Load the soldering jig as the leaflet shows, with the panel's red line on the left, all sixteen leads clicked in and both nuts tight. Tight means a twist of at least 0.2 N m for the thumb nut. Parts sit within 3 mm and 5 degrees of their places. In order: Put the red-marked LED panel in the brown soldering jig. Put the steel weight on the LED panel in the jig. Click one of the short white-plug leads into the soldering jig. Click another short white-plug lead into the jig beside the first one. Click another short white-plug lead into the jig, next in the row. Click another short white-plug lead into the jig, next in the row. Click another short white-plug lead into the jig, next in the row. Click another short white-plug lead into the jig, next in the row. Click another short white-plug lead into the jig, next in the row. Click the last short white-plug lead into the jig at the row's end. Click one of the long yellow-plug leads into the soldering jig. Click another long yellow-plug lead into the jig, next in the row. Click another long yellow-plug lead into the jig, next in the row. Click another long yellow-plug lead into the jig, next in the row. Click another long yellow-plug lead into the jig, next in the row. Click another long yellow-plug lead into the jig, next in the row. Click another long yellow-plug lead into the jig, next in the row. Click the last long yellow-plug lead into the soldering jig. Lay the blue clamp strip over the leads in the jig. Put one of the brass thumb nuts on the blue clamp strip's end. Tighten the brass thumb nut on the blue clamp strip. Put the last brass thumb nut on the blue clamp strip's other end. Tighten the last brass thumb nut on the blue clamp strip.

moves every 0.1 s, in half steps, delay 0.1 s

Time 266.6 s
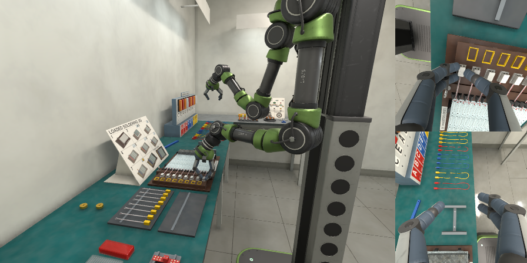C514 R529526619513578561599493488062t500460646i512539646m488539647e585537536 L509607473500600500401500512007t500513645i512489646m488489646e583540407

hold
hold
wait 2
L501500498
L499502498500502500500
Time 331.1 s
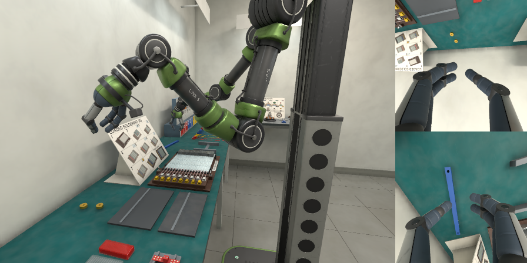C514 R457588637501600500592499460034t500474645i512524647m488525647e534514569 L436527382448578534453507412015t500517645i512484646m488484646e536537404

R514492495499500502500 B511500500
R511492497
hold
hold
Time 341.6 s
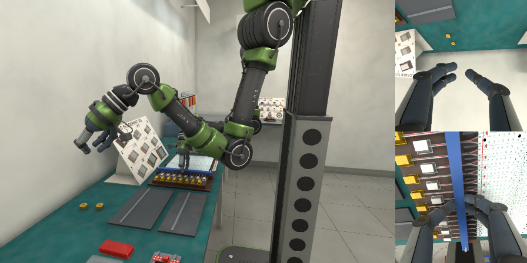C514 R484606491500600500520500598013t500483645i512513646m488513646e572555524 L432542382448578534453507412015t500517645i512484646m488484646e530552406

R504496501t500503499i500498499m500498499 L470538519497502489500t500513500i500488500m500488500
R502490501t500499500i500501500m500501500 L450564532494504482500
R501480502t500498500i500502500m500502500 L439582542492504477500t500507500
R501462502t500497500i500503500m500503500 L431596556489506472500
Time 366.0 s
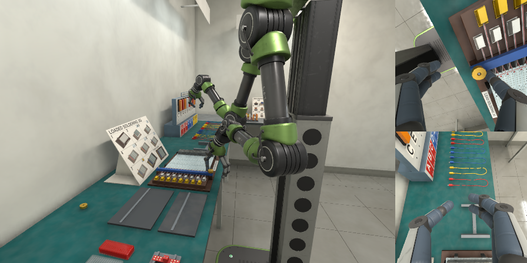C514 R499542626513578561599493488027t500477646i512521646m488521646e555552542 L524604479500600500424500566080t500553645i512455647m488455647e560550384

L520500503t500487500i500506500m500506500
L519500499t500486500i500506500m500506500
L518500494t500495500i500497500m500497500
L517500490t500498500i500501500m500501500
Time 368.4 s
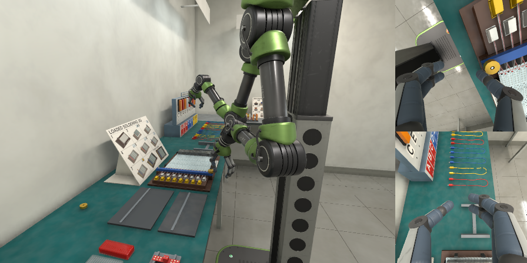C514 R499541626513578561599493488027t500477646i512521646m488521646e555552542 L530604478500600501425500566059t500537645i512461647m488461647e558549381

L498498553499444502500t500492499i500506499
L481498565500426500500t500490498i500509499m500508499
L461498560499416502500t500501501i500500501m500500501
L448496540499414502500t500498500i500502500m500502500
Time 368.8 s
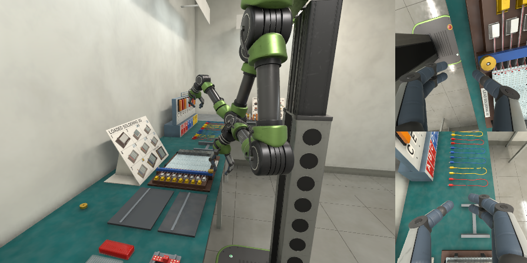C514 R499541626513578561599493488027t500477646i512521646m488521646e555552542 L529604485500600500411500546043t500529644i512468646m488468646e554552391

L443498518499414502500t500504502i500500501m500501501
L448498494499414502500t500502501i500501500
L455498476499414502500
L471498463499414502500t500501500
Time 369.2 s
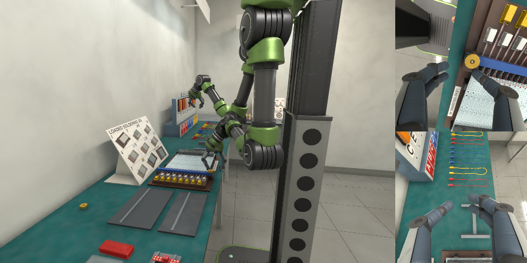C514 R499542626513578561599493488027t500477646i512521646m488521646e555552542 L521603490500600499400500498044t500530646i512469647m488469647e554555405

L484500459499418502500
L494500467500442500500
L499500481500468500500
hold
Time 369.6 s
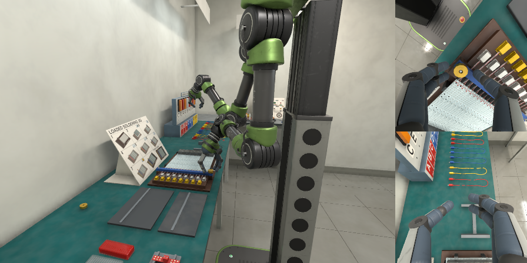C514 R499542626513578561599493488027t500477646i512521646m488521646e555552542 L517603484499600500411499454044t500531646i512470647m488470647e553555409

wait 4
L503500497
hold
hold
L504502499500502500500t500491500i500508500m500509500
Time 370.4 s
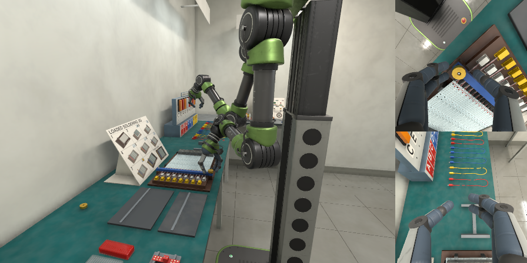C514 R499542626513578561599493488027t500477646i512521646m488521646e555552542 L517603483500600499413499450044t500531646i512470647m488470647e553555409

L504502499500504500500t500488500i500512500m500512500
Lt500488500i500512500m500513500
L502502499502504501500t500498500i500504500m500501500
L501500498502516501500t500493497i500505498m500506498
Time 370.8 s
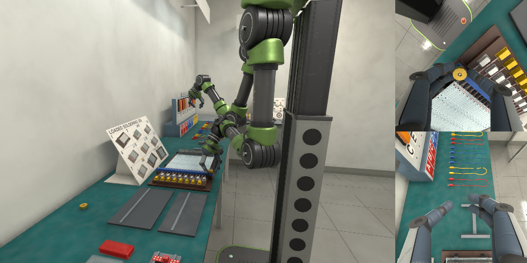C514 R499542626513578561599493488027t500477646i512521646m488521646e555552542 L517604483500600499413499452022t500520646i512481647m488480647e554555408

L501500498500530500500t500486494i500509496m500512495
L501500498500542500500t500486495i500509497m500512496
L502498499500546500500i500508498m500512497
L502498499500548500500t500486495i500510497m500514496
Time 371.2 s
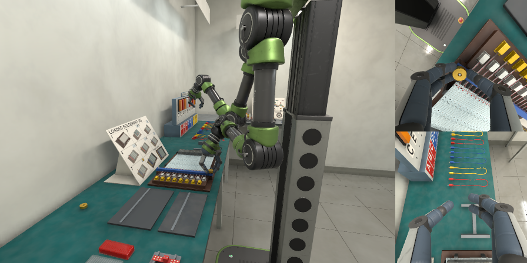C514 R499542626513578561599493488027t500477646i512521646m488521646e555552542 L517604483500600499406500466017t500517644i512483645m488482646e554555406

L502498499500548500500t500483493i500512496m500515495
L502498501500548500500t500480491i500513495m500517493
L502498501502548501500t500478489i500514494m500519492
L502498501502550501500t500475487i500516493m500521491
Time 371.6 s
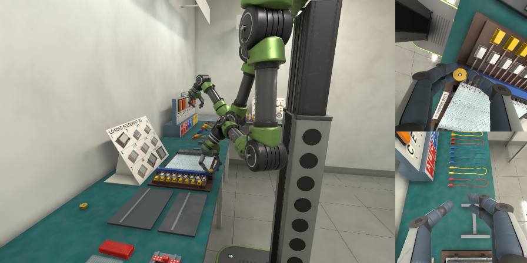C514 R499542626513578561599493488027t500477646i512521646m488521646e555552542 L517604483500600499400500492016t500517644i512485645m488483646e555554402

L502498499502548501500t500476488
L502498499500540500500
L504498499500530500500i500515494
L504498499500522500500
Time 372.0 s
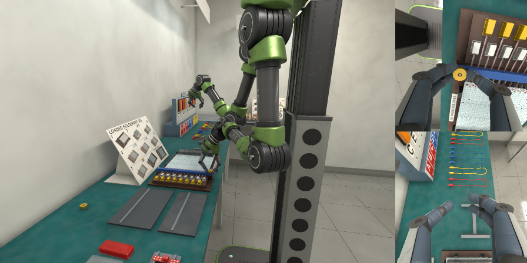C514 R499542626513578561599493488027t500477646i512521646m488521646e555552542 L517604483500600500401500517015t500517644i512485645m488483646e556553398

L504498499502518501500
L504498499502516501500
L504498499500516500500
L504498499500518500500
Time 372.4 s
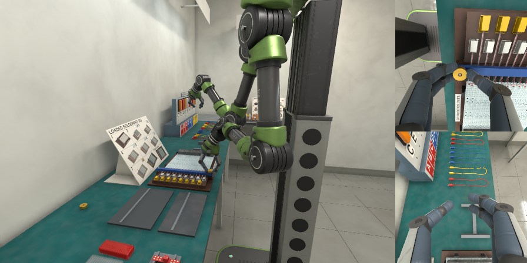C514 R499542626513578561599493488027t500477646i512521646m488521646e555552542 L517604484500600500403500526016t500517644i512485645m488483646e557553396

L504498499500518500500
L504498499500518500500
L504498499500518500500
L504498499500518500500
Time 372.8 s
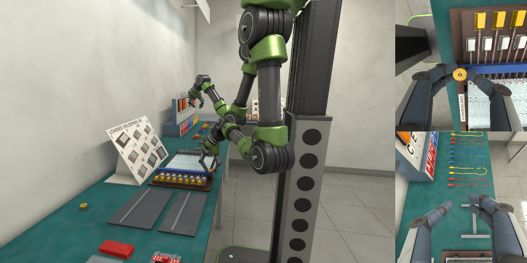C514 R499542626513578561599493488027t500477646i512521646m488521646e555552542 L517604484500600500406500535016t500517644i512485645m488483646e558553395

L504498499500518500500
L504498499500518500500
L504498499500518500500
L504498499502518501500
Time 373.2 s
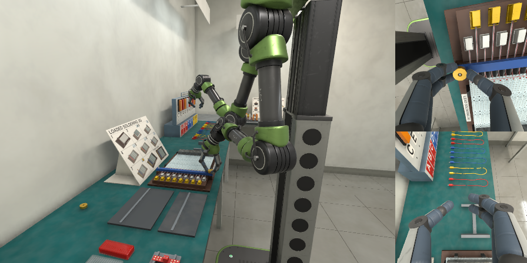C514 R499542626513578561599493488027t500477646i512521646m488521646e555552542 L517604484500600500410500543016t500517644i512485645m488483646e558553394

L504498499502518501500
L504498499500518500500
L504498499500518500500
L504498499500528500500
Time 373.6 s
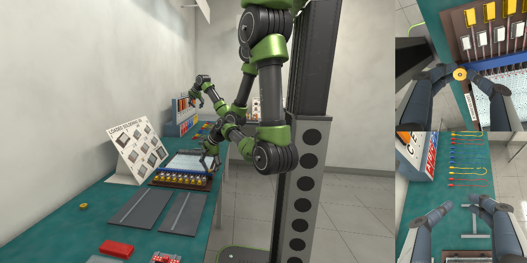C514 R499542626513578561599493488027t500477646i512521646m488521646e555552542 L517604484500600500414500551016t500517644i512485645m488483646e559552393

L504498499500536500500
L504498499500530500500
L502498499500500500500
hold
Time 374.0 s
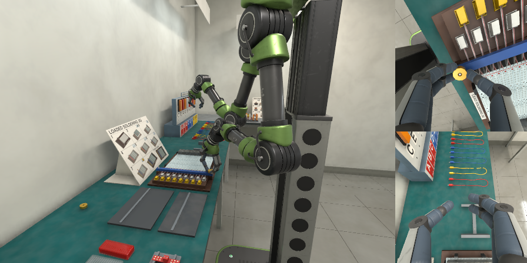C514 R499542626513578561599493488027t500477646i512521646m488521646e555552542 L517604484500600500423500564016t500517644i512485645m488483646e560552392

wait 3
Lt500477490m500520492
Lt500489496i500508498m500510497
Lt500501500i500500501m500500501
Lt500501500i500498500m500498500
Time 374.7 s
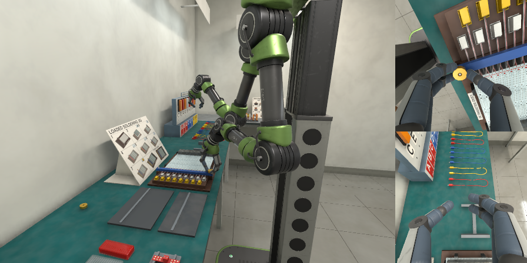C514 R499542626513578561599493488027t500477646i512521646m488521646e555552542 L517604484500600500419500559017t500518644i512484646m488482647e560552392

L502500499t500502500i500497500m500497500
Lt500503499i500496499m500496499
Lt500507500i500492500m500492499
Lt500508501i500491501m500493500
Li500494501
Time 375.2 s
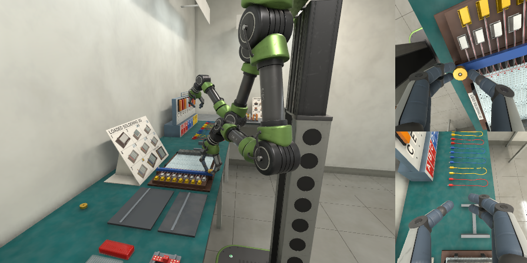C514 R499542626513578561599493488027t500477646i512521646m488521646e555552542 L517604484500600500419500559026t500522644i512480645m488478646e560552392

hold
Lt500503501i500499500
L501494498
L501486498
L501472498
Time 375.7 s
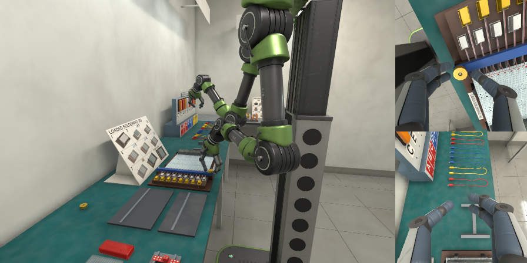C514 R499542626513578561599493488027t500477646i512521646m488521646e555552542 L517604484500600500419500559037t500528645i512474646m488473647e560552392

L502456499i500499500m500499500
L488456493500496500500
L461468481500492500500i500499500
L428486466500484500500
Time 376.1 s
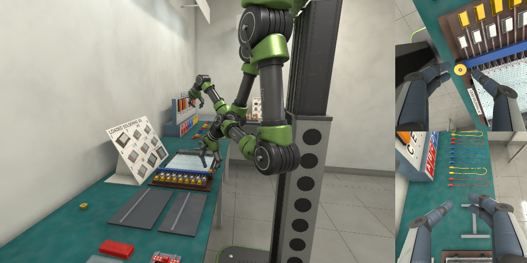C514 R499542626513578561599493488027t500477646i512521646m488521646e555552542 L516598484500600500419500559039t500529646i512473646m488473647e560552393

L401496453500478500500
L381500443500474500500
L366500435499470502500
L355500430499468502500
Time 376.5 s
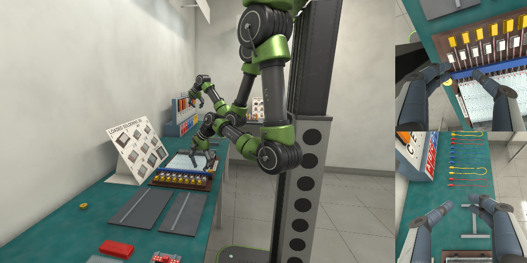C514 R499542626513578561599493488027t500477646i512521646m488521646e555552542 L502597478501600500414501550040t500529646i512473646m488472647e564553397

L349500429499466502500
L348500426499466502500
L349500429499466502500
L349500429499466502500
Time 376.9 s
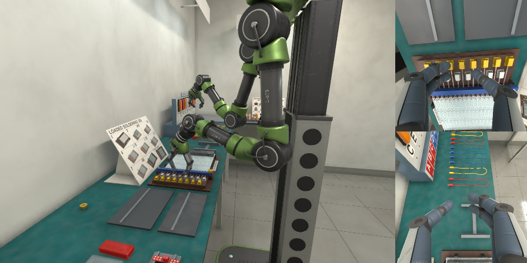C514 R499542626513578561599493488027t500477646i512521646m488521646e555552542 L478597467501600500406501534040t500529646i512473646m488472647e562554408

L349500429499466502500
L348500426499466502500
L348500426498468501500
L347500428497468503500
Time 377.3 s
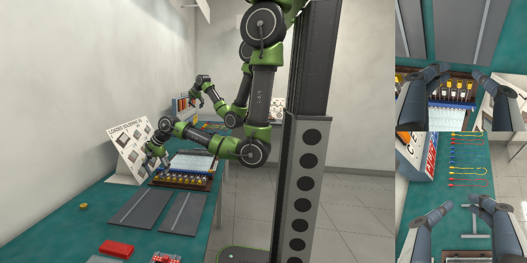C514 R499542626513578561599493488027t500477646i512521646m488521646e555552542 L454597455501600501401501515040t500529646i512473646m488472647e548555417

L349500429498466501500
L349500431499466502500
L349498429499466502500
L349498429499466502500
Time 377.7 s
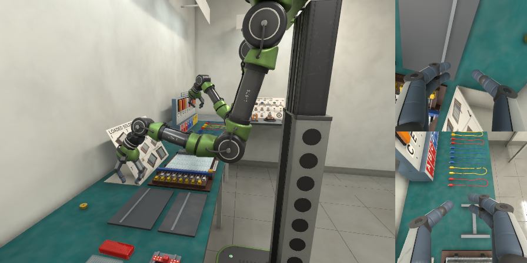C514 R499542626513578561599493488027t500477646i512521646m488521646e555552542 L429598444501600500400501497040t500529646i512473646m488472647e529552422

L351498431499466502500
L362502436499468502500
L376510444499470504500
L406522456499478504500
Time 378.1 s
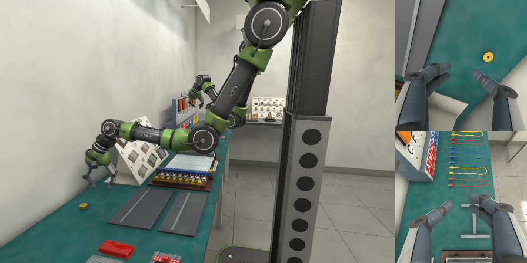C514 R499541626513578561599493488027t500477646i512521646m488521646e556552542 L404598432501600501403501478040t500529646i512473646m488472647e507543422

L437534471
L469534485499494502500
hold
hold
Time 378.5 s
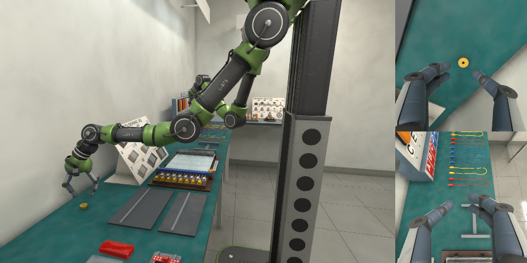C514 R499541626513578561599493488027t500477646i512521646m488521646e556552542 L391603426500600500405500468040t500529646i512473646m488472647e494535422

hold
hold
L500502500
L499516498
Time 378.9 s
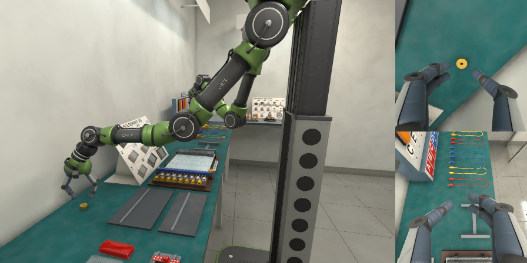C514 R499541626513578561599493488027t500477646i512521646m488521646e556552542 L391604426500600500405500468040t500529646i512473646m488472647e493534422

L497532495
L498542493
L499542496
L501540498
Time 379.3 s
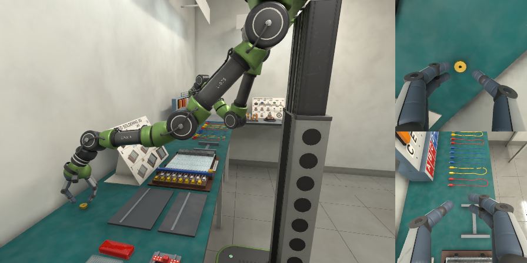C514 R499541626513578561599493488027t500477646i512521646m488521646e556552542 L390609426500600500405500468040t500529646i512473646m488472647e491533422

L501534498
L502522499
Lt500495500i500504500m500504500
L502502499t500488500i500511500m500512500
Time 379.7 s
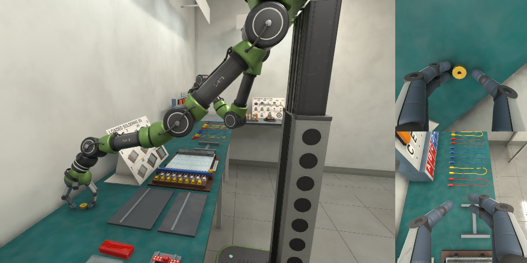C514 R499541626513578561599493488027t500477646i512521646m488521646e556552542 L390614426500600500405500468040t500529646i512473646m488472647e488530422

Li500511500
Lt500496499i500503500m500503500
Lt500492497i500506498m500506498
Lt500489495i500508497m500508497
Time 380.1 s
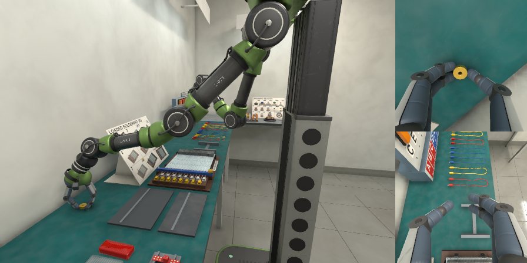C514 R499541626513578561599493488027t500477646i512521646m488521646e556552542 L390615426500600500405500468022t500520646i512481647m488481647e488530422

Lt500489496
Lt500491497
Li500508498
L502490499
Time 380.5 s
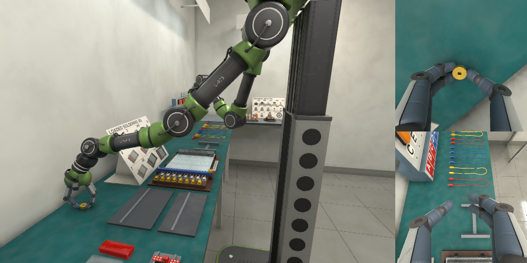C514 R499542626513578561599493488027t500477646i512521646m488521646e556552542 L390615426500600500405500468018t500517644i512482646m488482646e488530422

L502480501
L502466499
L504452499
L504436499
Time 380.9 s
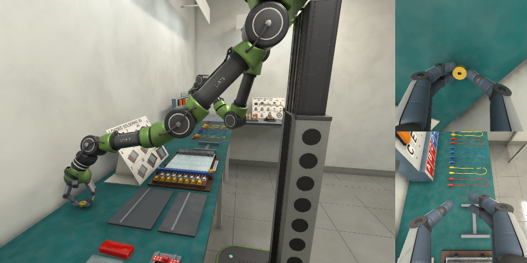C514 R499541626513578561599493488027t500477646i512521646m488521646e556552542 L390612426500600500405500468018t500517644i512482646m488482646e489531422

L502418499
L504392501
L511374507
L536380536
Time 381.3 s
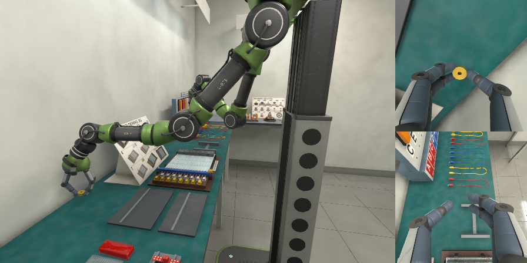C514 R499541626513578561599493488027t500477646i512521646m488521646e556552542 L390598426499600500405499468018t500517644i512482646m488482646e493534422

L566404571
L596442604
L613472621
L621492630
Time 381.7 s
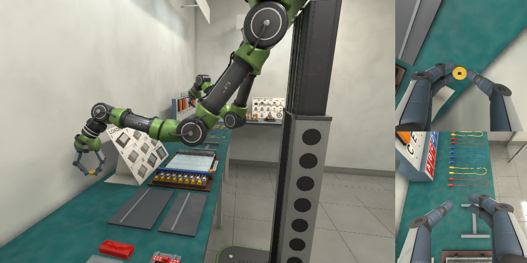C514 R499541626513578561599493488027t500477646i512521646m488521646e556552542 L400583437499600500405499468018t500517644i512482646m488482646e500539425

L620498631
L620500633
L622500634
L622502632
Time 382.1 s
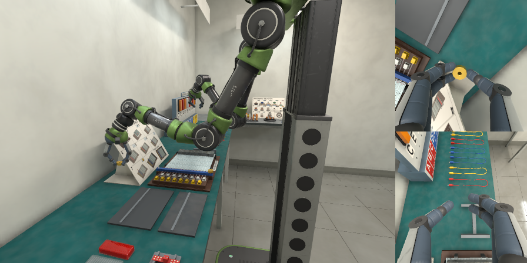C514 R499542626513578561599493488027t500477646i512521646m488521646e556552542 L419582458499600500405499468018t500517644i512482646m488482646e513546430

L622500632
L620500631
L617502629t500493498i500508497m500508497
L604518613
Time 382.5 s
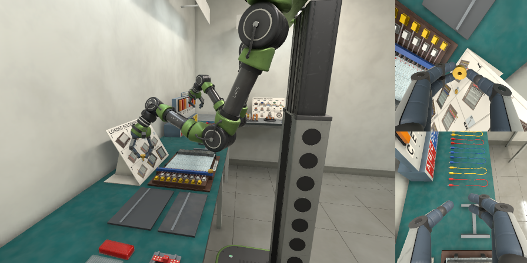C514 R499542626513578561599493488027t500477646i512521646m488521646e556552542 L439582480499600500405499468018t500517644i512482646m488482646e523548435

L587536592
L560550562501500498500
L534556534
L515542512
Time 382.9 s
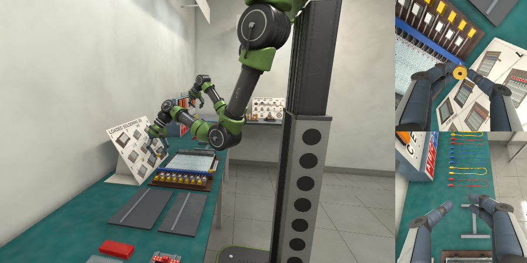C514 R499542626513578561599493488027t500477646i512521646m488521646e555552542 L452588495499600500405499468018t500518645i512483646m488483646e528549439

hold
hold
L502500499
hold
hold
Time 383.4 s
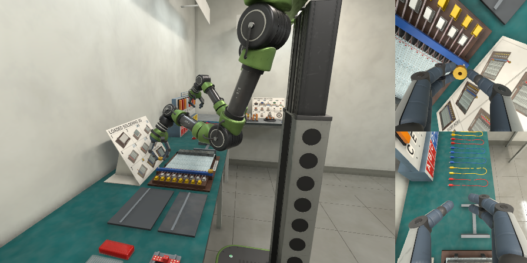C514 R499542626513578561599493488027t500477646i512521646m488521646e555552542 L453593496500600500405500468018t500518645i512483646m488483646e529549439

B496500500
B484500500
B472500499
B467500499
B474500499
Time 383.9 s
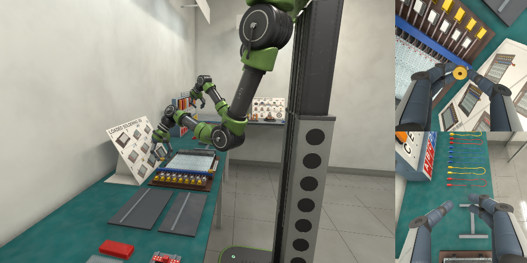C514 R503542625513578561599493488027t500477646i512521646m488521646e561552541 L457593495501600500405501468018t500518645i512483646m488483646e535549438

hold
hold
hold
hold
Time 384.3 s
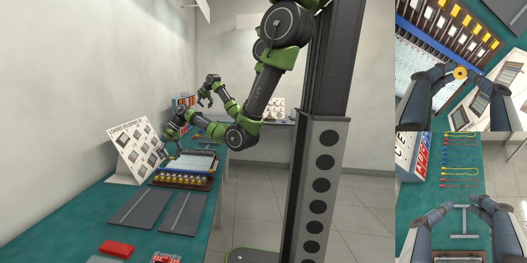C514 R514541623512578561599494488027t500477646i512521646m488521646e568552540 L467591494499600500405499468018t500518645i512483646m488483646e541549437

hold
hold
hold
hold
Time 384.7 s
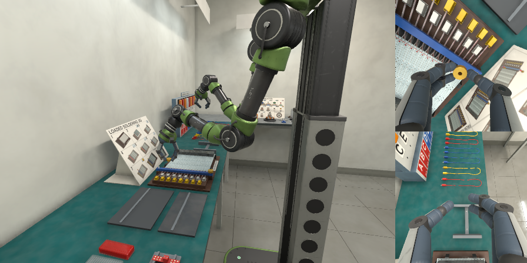C514 R511542624513578561599493488027t500477646i512521646m488521646e567552540 L465593494500600500405500468018t500518645i512483646m488483646e541549437

hold
hold
hold
hold
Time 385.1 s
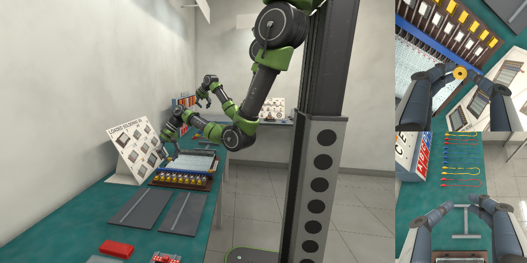C514 R511542624513578561599493488027t500477646i512521646m488521646e568552540 L465593494500600500405500468018t500518645i512483646m488483646e541549437

hold
L481500501
L457506505
L433514509
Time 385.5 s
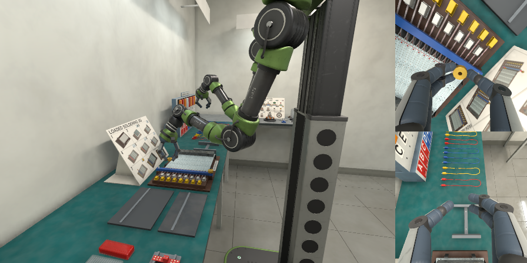C514 R511541624513578561599493488027t500477646i512521646m488521646e568552540 L465593494500600500405500468018t500518645i512483646m488483646e541549437

L427518512i500508497m500506498
L437524510
L455526507
L477520502
